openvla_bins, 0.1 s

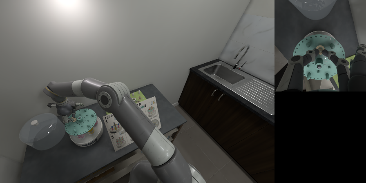R -469 188 793, -9 70 71, 3 -71 71, 8, tips 0 -16 176, 30 119 162, 0 16 178, -30 116 164. Base. Camera 905, 0 -71 -70

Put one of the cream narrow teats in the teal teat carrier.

128 128 128 128 128 128 17 128 127 128 128 128 128 128 130 128 128 128 128 128 128 128
